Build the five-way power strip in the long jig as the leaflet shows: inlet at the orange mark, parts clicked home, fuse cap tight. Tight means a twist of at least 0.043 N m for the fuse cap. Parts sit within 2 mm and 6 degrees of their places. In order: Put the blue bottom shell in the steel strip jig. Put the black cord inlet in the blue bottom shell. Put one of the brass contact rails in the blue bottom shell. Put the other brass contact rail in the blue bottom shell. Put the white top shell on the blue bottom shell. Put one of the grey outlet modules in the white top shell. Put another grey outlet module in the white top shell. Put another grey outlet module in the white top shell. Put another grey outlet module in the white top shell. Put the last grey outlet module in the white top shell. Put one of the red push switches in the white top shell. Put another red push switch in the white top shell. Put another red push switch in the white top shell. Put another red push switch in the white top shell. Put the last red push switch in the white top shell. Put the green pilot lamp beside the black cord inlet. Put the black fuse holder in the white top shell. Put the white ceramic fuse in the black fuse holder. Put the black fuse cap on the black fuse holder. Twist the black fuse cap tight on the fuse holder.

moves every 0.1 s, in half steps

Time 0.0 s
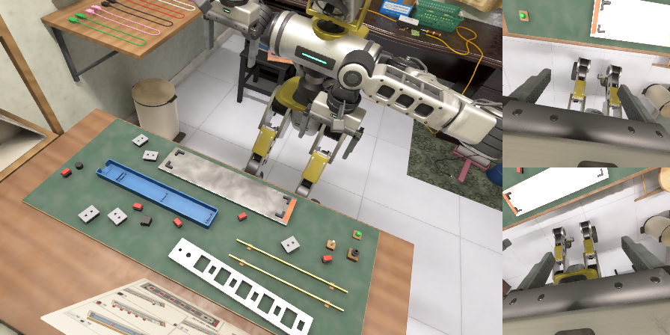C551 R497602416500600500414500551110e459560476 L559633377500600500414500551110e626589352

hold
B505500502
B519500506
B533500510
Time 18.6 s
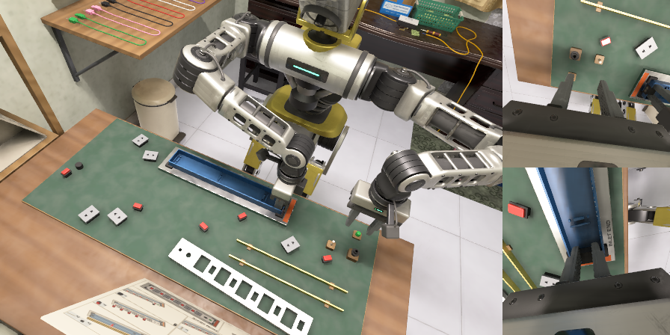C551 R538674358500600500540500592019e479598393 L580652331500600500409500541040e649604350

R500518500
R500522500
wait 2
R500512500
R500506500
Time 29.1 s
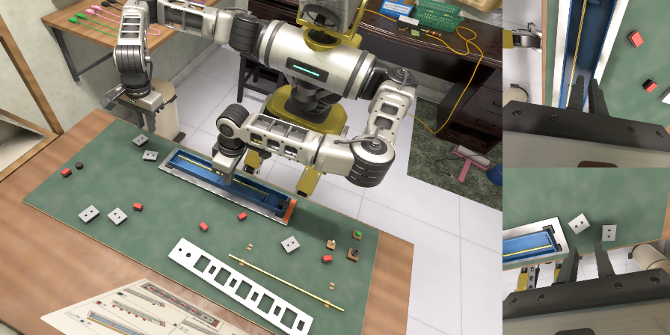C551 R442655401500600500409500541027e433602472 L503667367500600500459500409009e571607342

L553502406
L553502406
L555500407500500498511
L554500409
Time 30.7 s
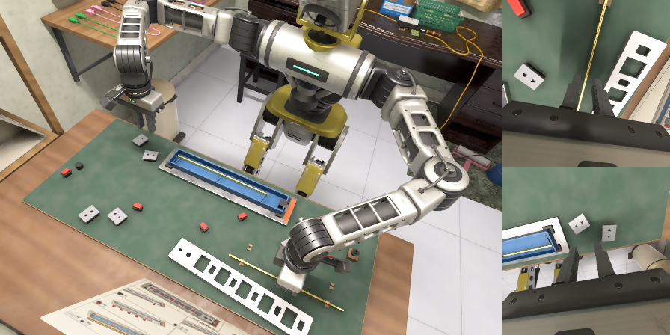C551 R441655401500600500409500541027e433602472 L539674305500600500459500409020e604610334

hold
L498516500
L498530502
L500526502
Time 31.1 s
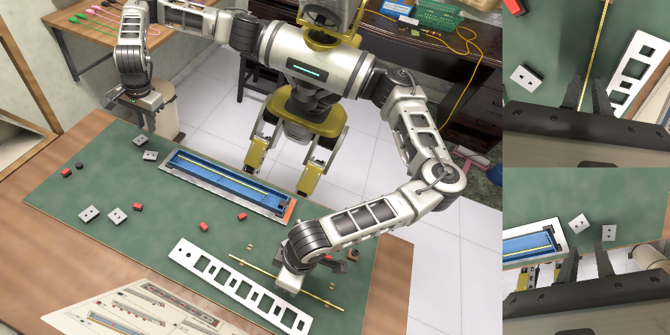C551 R441655401500600500409500541027e433602472 L538677306500600500459500409020e604611334

L500510500
hold
hold
L500500500500500500480
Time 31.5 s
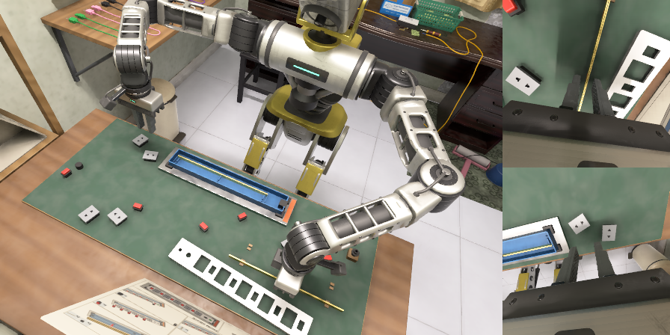C551 R441655401500600500409500541027e433602472 L538678306500600500459500409020e604612334

hold
hold
hold
L498486502
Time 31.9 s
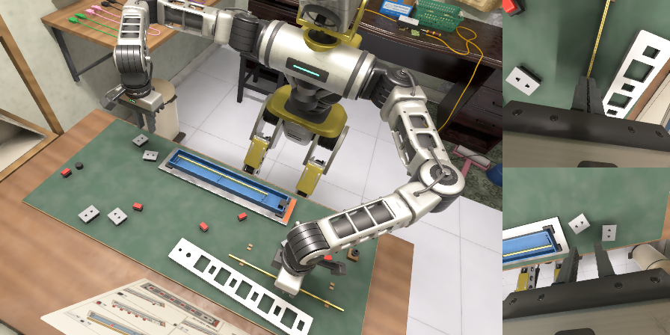C551 R441655401500600500409500541027e433602472 L538678306500600500459500409002e604612334

L495460508
L482446526
L465452557
L449468580
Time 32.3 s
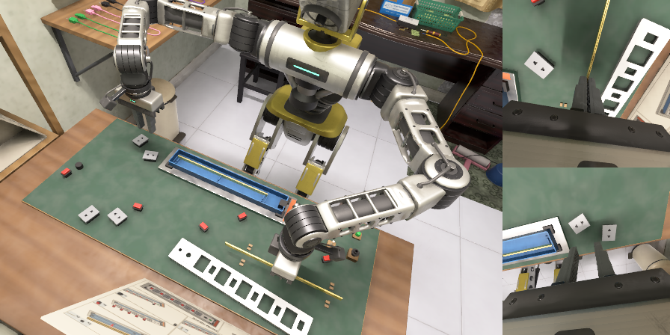C551 R442655401500600500409500541027e433602472 L536670310500600500459500409002e603608334

L444484587
L442496589
L442500589e453492506
L442500591
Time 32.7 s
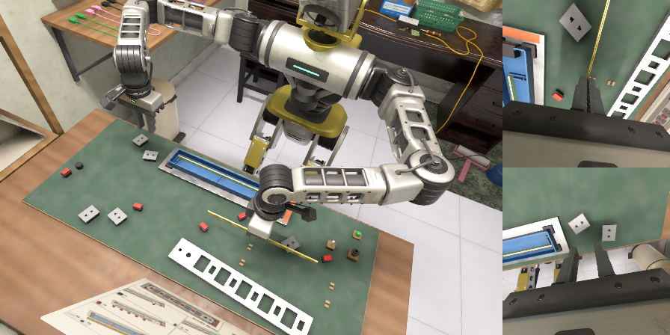C551 R441655401500600500409500541027e433602472 L522667331500600500459500409002e593606335

L442500591
L442500589
L442500589
L442500589
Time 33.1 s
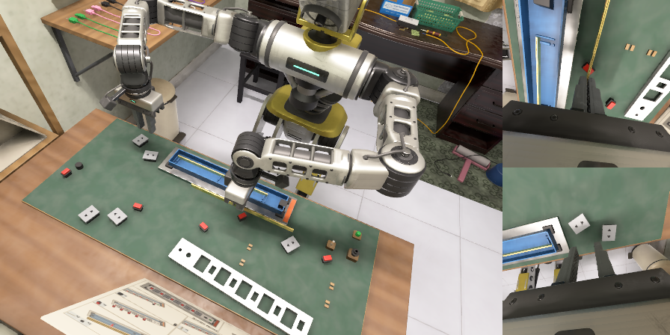C551 R441655401500600500409500541027e433602472 L509667351500600500459500409002e579606339

L442500589
L444500587
L446500583
L460510563
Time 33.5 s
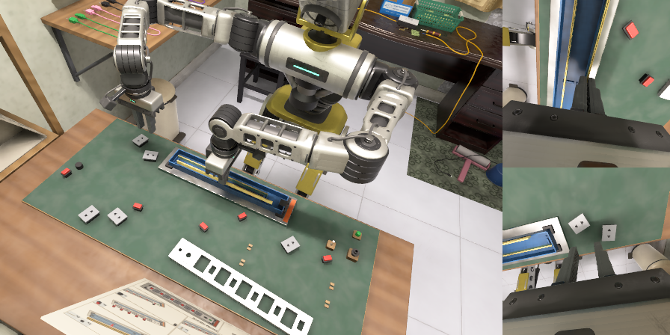C551 R441655401500600500409500541027e433602472 L497667371501600500459500409002e564606346

L481530530
L495532508
L500516500
hold
